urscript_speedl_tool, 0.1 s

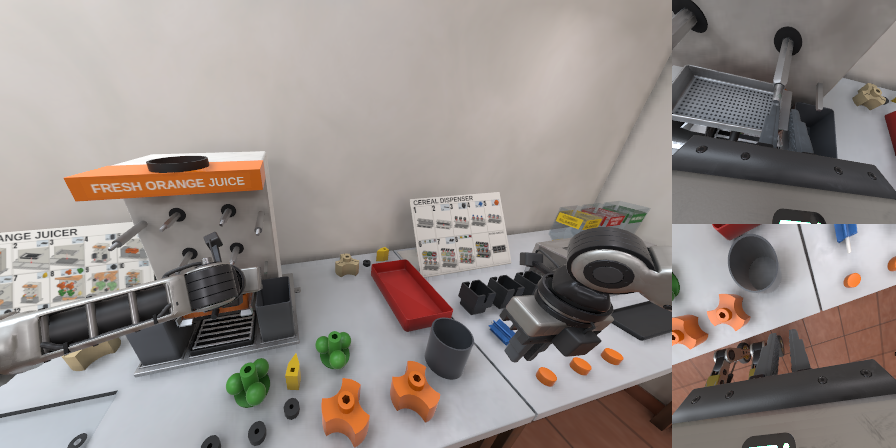R 310 353 249, -2 99 15, 100 0 10, 15. L -226 350 430, -19 59 79, 97 0 23, 14. Base. Camera 544, 0 42 91, 100 0 0

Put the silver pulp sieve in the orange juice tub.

speedl(in_tool([0.000, 0.000, 0.000, 0.00, 0.00, 0.00]), a=5) # right
rq_move(219) # right
speedl(in_tool([0.013, 0.017, 0.059, 0.00, 0.00, 0.00]), a=5) # left
rq_move(254) # left
set_base([0.000, 0.000, 0.00])
